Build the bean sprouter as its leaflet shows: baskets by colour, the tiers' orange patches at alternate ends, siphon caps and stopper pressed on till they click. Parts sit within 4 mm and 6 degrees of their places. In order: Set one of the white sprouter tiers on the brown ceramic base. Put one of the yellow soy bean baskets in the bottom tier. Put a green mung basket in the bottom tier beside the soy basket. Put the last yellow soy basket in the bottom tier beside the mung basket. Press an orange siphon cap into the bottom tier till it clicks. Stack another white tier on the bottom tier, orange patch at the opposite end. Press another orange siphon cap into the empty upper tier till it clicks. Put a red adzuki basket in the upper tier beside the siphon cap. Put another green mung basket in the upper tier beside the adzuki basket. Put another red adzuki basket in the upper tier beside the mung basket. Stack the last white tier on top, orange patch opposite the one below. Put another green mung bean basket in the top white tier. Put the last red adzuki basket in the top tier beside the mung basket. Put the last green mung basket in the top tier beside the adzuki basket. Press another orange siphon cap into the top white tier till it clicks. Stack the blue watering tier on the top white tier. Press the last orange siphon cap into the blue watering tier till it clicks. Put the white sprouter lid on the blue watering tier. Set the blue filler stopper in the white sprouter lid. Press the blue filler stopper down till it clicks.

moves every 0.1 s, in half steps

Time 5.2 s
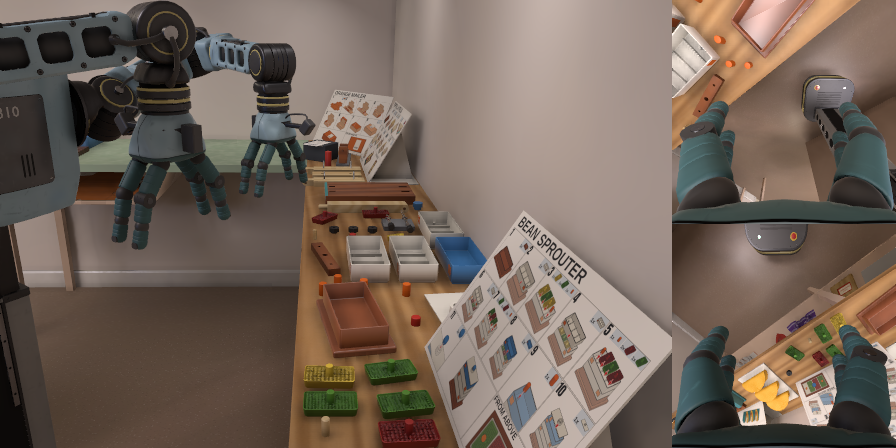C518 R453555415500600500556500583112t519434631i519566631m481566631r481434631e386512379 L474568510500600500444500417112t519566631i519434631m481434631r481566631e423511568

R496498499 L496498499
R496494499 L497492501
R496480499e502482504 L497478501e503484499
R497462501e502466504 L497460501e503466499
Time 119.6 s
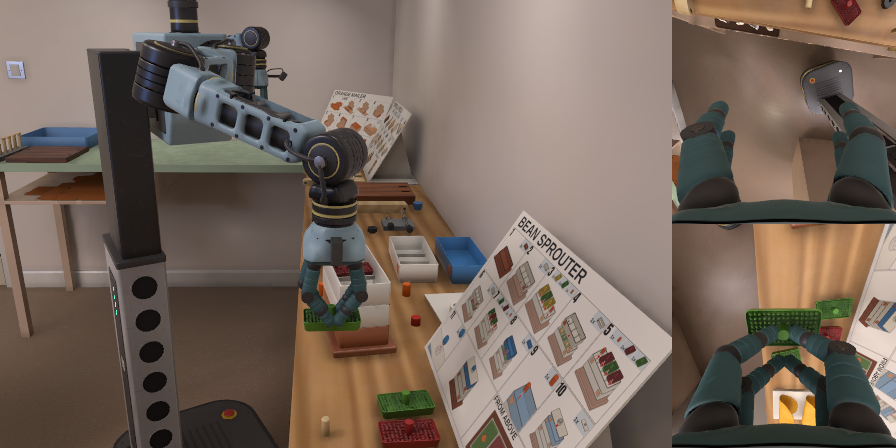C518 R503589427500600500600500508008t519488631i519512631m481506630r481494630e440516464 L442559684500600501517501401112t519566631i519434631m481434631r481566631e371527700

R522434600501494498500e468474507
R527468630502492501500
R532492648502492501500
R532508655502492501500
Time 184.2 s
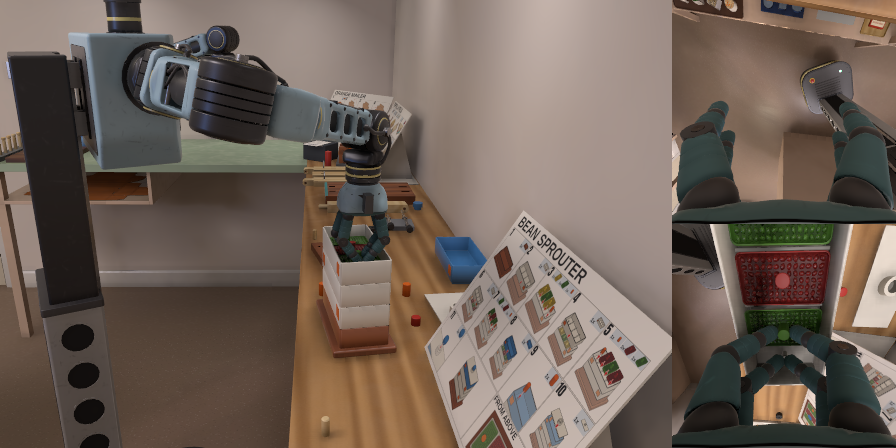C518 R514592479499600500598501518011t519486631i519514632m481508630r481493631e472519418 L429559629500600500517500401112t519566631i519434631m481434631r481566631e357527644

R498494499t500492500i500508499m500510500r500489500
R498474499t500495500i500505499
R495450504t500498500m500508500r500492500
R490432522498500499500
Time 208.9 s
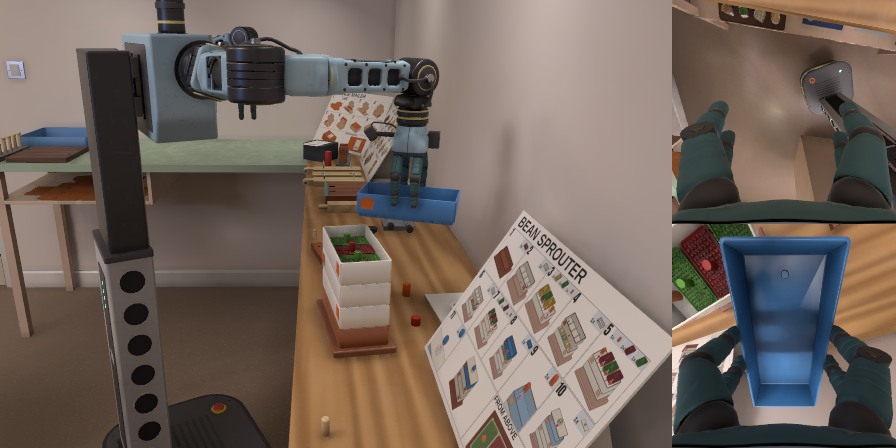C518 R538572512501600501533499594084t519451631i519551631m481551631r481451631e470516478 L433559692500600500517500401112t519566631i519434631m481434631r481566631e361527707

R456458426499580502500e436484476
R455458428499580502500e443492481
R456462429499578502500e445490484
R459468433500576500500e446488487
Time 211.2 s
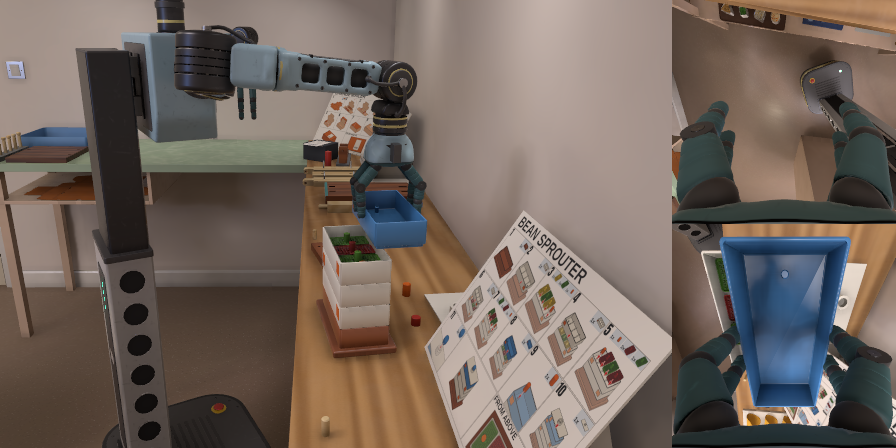C518 R526573492500600500598500518084t519451631i519551631m481551631r481451631e452511472 L433559691500600500517500401112t519566631i519434631m481434631r481566631e361527707

R470502499
R440508495
R422512493
R422512493
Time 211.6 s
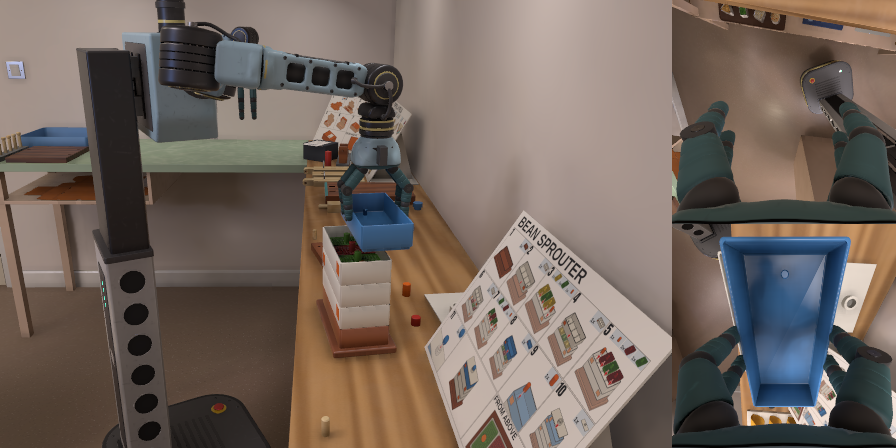C518 R519575491501600500598499518084t519451631i519551631m481551631r481451631e445509472 L433559691500600500517500401112t519566631i519434631m481434631r481566631e361527707

R446508497
hold
hold
hold
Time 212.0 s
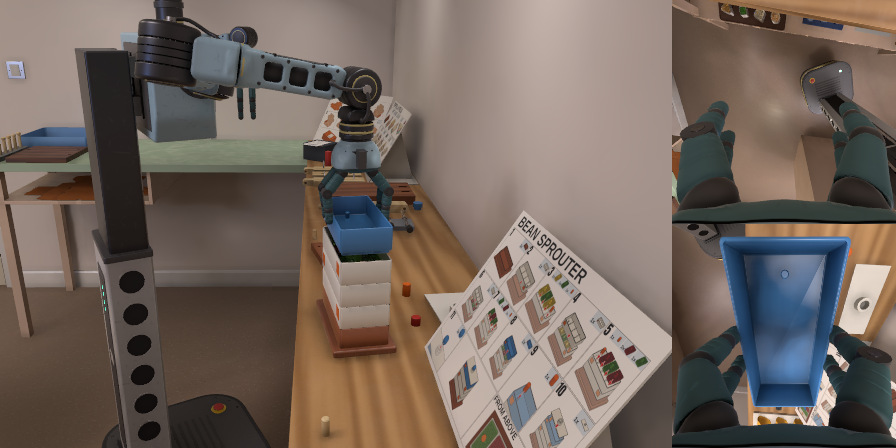C518 R512576491501600500598499518084t519451631i519551631m481551631r481451631e439508472 L432559692500600500517500401112t519566631i519434631m481434631r481566631e361527707

hold
hold
hold
hold
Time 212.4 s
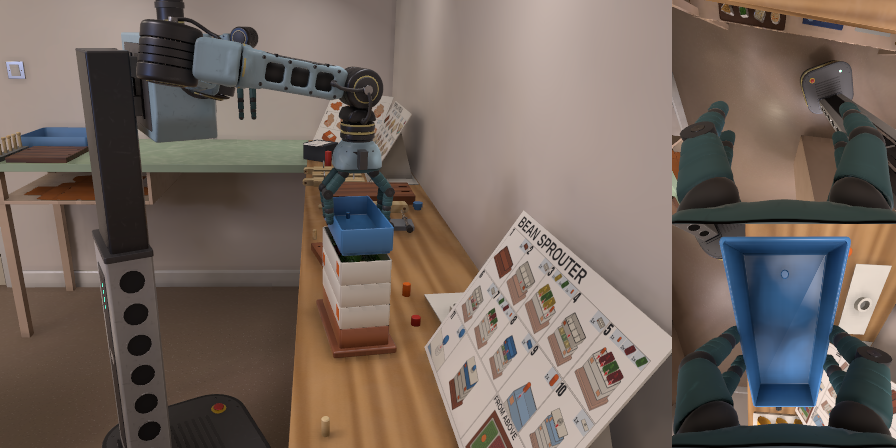C518 R512576490500600500598500518084t519451631i519551631m481551631r481451631e439508472 L433559691500600500517500401112t519566631i519434631m481434631r481566631e361527707

hold
hold
R498506499499498502500
R496516499e501506498
R496522499e506508499
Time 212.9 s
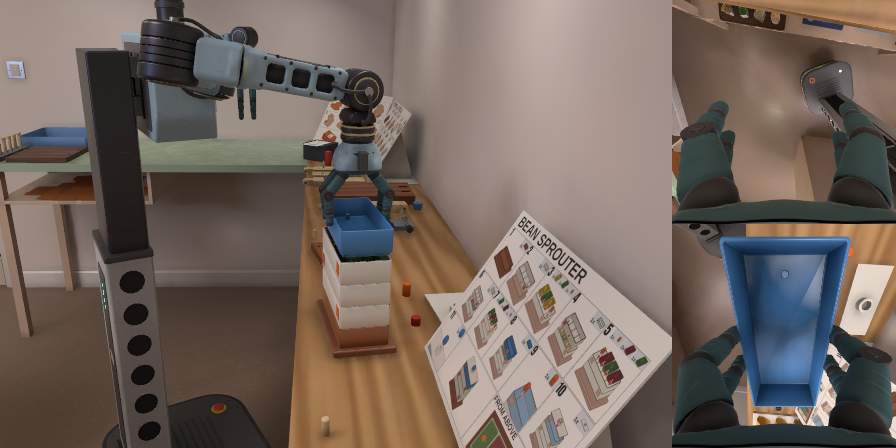C518 R512577490500600500598501519084t519451631i519551631m481551631r481451631e439508472 L433559692500600500517500401112t519566631i519434631m481434631r481566631e361527707

R497522501
R498514499
R498506499498500499500
hold
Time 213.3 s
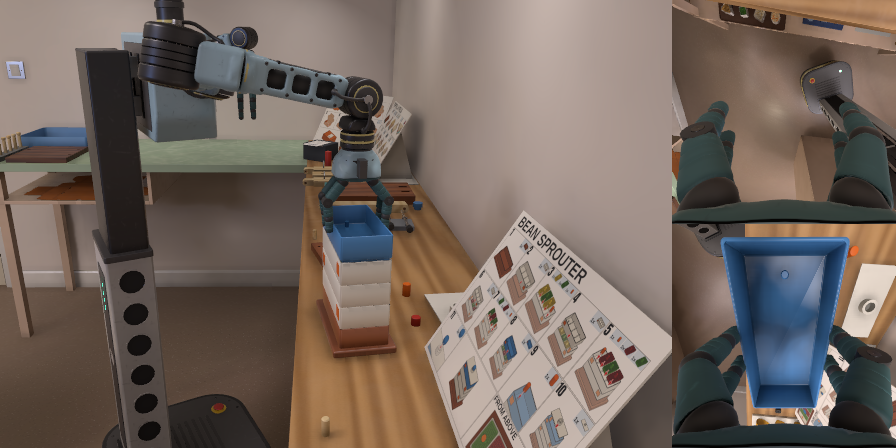C518 R512580491500600499598500519084t519451631i519551631m481551631r481451631e440509471 L432560692500600500517500401112t519566631i519434631m481434631r481566631e361527707

hold
hold
R497486501503500499500
R499478502
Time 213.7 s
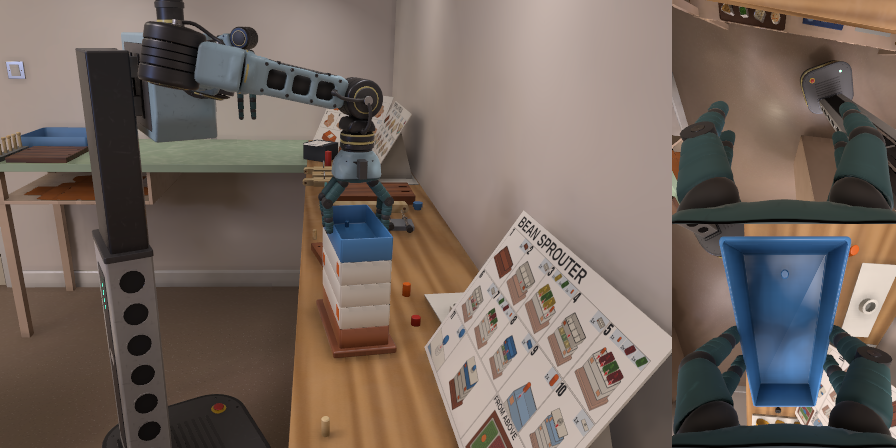C518 R512580491500600500598500519084t519451631i519551631m481551631r481451631e440509471 L433559692500600500517500401112t519566631i519434631m481434631r481566631e361527707

R499484502
R499500502
R497510501
R497514501
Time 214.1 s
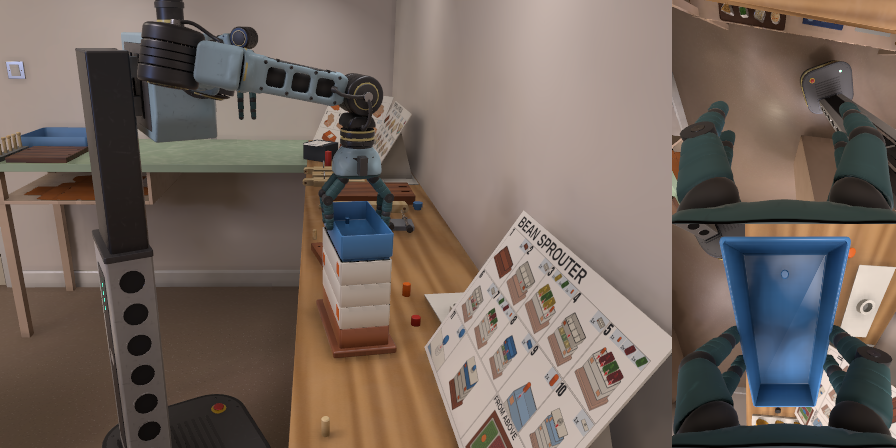C518 R512579491500600500598500519084t519451631i519551631m481551631r481451631e440509471 L433559691500600500517500401112t519566631i519434631m481434631r481566631e361527707

R497510501
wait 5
R498500499
hold
hold
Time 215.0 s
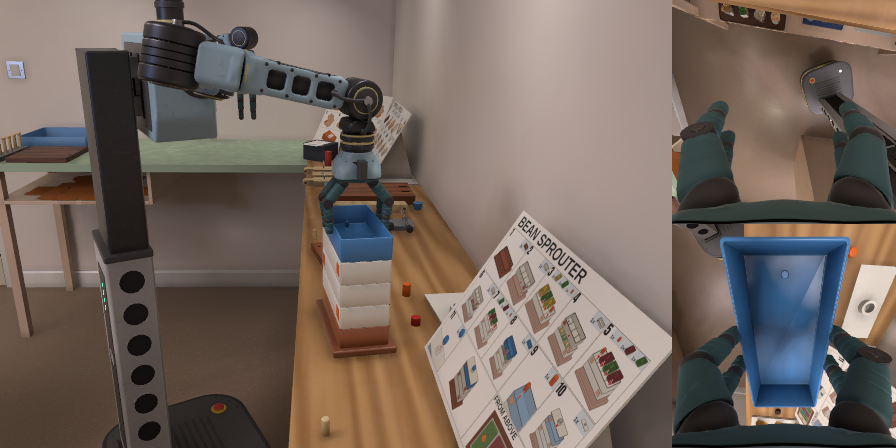C518 R512581491500600500598500519084t519451631i519551631m481551631r481451631e440509471 L433559692500600500517500401112t519566631i519434631m481434631r481566631e361527707

Rt500509501i500486501m500485501r500513501
Rt500499500i500499500m500499500r500499500
Rt500498500i500502500m500502500r500498500
Rt500496500i500504500m500504500r500496500
Rt500491500i500508500m500508500r500492500
R497494501i500508500m500508500
R499474502t500495500i500504500m500504500r500495500
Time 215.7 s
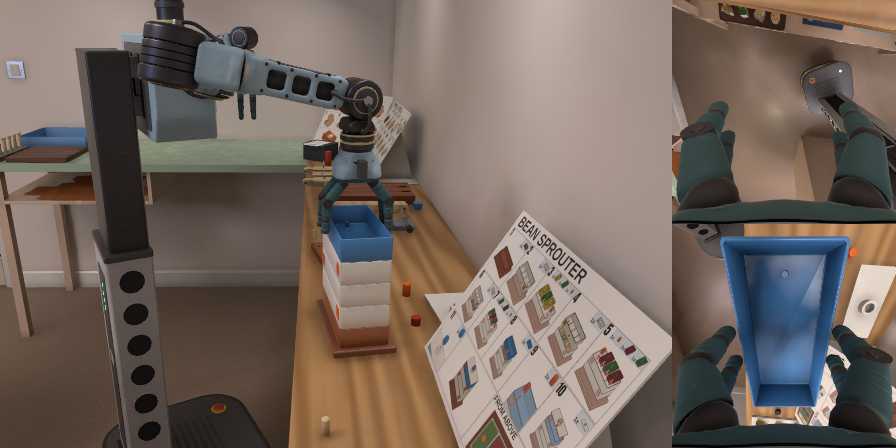C518 R512580491500600500598500519103t519441631i519560631m481559631r481442631e440509471 L433559691500600500517500401112t519566631i519434631m481434631r481566631e361527707

R504452508
R529442529500502500500i500499500
R554444556500504500500t500506500i500494500m500494500r500506500
R578456580500508500500t500512500i500488500m500488500r500512500e600520506
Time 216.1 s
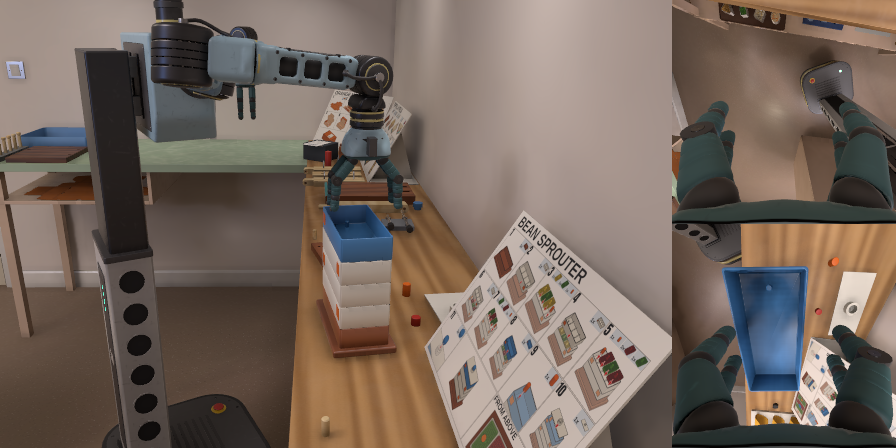C518 R518571497500600500598500518097t519444631i519557631m481557631r481443631e444509472 L432559691500600500517500401112t519566631i519434631m481434631r481566631e361527707

R591466594500510500500m500488500e615526513
R598480598500512500500t500511500i500489500m500489500r500511500e624530524
R595498599501512498500t500511500i500489500m500489500r500511500e623532536
R581536587499514497500t500512500i500489500m500488500r500511500
